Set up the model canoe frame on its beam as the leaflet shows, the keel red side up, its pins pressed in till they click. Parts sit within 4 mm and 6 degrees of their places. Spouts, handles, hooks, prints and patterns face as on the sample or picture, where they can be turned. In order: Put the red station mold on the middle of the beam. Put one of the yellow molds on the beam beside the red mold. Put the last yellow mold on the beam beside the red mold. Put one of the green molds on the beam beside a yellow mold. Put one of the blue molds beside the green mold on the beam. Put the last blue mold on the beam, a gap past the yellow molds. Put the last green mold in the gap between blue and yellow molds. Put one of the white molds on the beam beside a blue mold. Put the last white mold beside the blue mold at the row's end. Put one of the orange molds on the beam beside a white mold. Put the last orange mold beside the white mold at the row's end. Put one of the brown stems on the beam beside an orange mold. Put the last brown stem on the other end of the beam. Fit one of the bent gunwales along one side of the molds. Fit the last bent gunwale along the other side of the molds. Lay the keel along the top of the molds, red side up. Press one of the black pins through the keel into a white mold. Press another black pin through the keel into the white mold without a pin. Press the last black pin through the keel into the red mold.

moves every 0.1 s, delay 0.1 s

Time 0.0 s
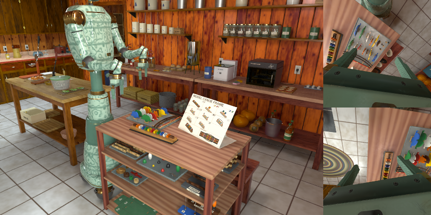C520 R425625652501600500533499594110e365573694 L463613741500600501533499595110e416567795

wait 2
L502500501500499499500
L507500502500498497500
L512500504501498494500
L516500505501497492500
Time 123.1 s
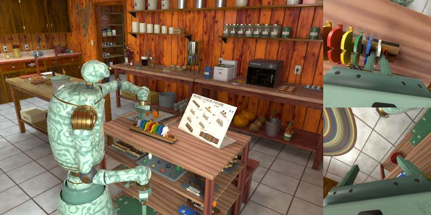C520 R477742513500600501485500599110e405693516 L464675653491599487419500559016e415618708

hold
L499490500
L500479502500499500500
L505473511500496499500
L510473521501491499500
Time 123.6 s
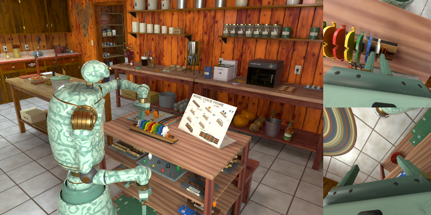C520 R477742513500600501485500599110e405693516 L465668655492599487418501557016e414615709

L513479527502482499500
L514487529502475499500
L515493531503472499500
L515496532503472499500
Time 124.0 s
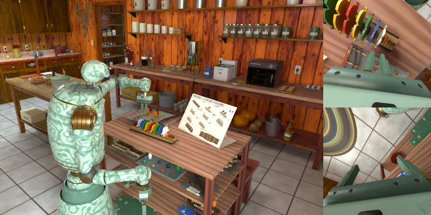C520 R477742513500600501485500599110e405693516 L471662668497599487404501526016e410613710

L515499531503472500500e494497502
L514501532504471500500
L514503532504471500500
L514504531504472500500
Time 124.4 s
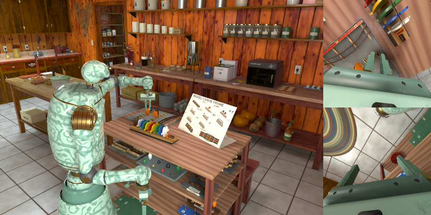C520 R477742513500600501485500599110e405693516 L477662682502600492401500483016e408613710

L514504531504472501500
L514504531504472501500
L513505531503472501500
L513505532503472501500
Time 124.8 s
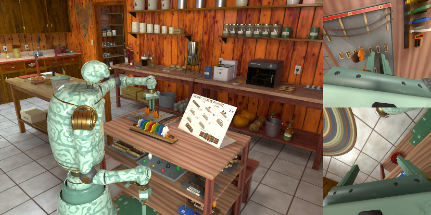C520 R477742513500600501485500599110e405693516 L483664696502600497417500444016e411614710

L514506532503476501500
L513507529502481501500
L509509522502489501500
L506510513
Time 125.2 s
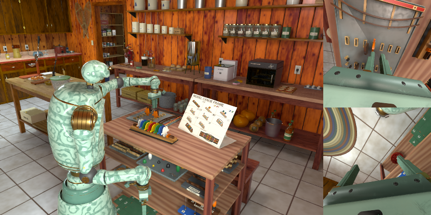C520 R477742513500600500485500599110e405693516 L488667708500600500437500422016e416614708

L503508506
L501505501
L500503499
L499501499500500500500
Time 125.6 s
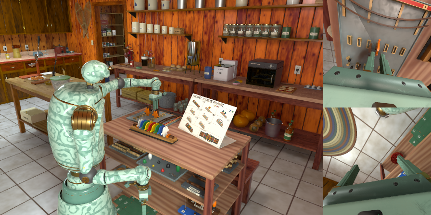C520 R477742513500600501485500599110e405693516 L489670710500600501437501422016e417616707

L499500500
L500500500
hold
hold
L499505500
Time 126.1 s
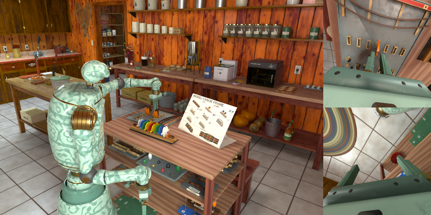C520 R477742513500600501485500599110e405693516 L489670710500600501437500422016e417616707

L499512500500500499500
L499516500
L499515499
L500511499
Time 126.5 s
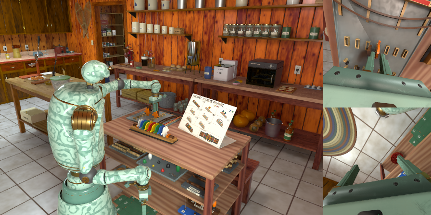C520 R477742513500600501485500599110e405693516 L489677710501600501437501422016e417618708

L500508500
L500504500
L499502500
hold
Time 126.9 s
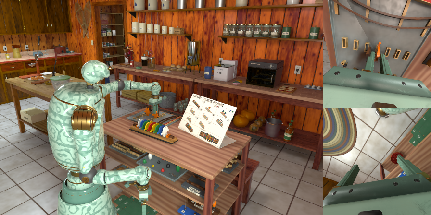C520 R477742513500600501485500599110e405693516 L489679710501600501437501422016e417619707

hold
L500500500500500500484
hold
hold
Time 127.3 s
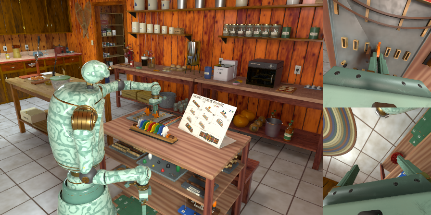C520 R477742513500600501485500599110e405693516 L489679710501600501437501422006e417619707

hold
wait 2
L499490500
L500480498
L503478488500501500500
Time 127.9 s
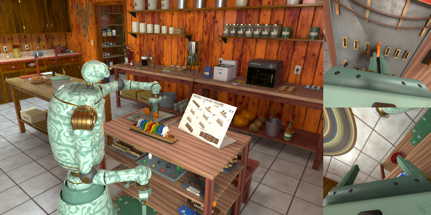C520 R477742513500600501485500599110e405693516 L489677710501600501437501422006e417619707

L506480476500503500500
L509483464500510500500
L511486455500518500500
L513487450500524500500
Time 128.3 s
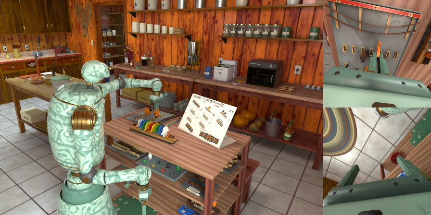C520 R477742513500600500485500599110e405693516 L492669698501600501429501429006e419616707

L513486450499526501500
L513485450499527500500
L512485450500527500500
L512484451500527500500
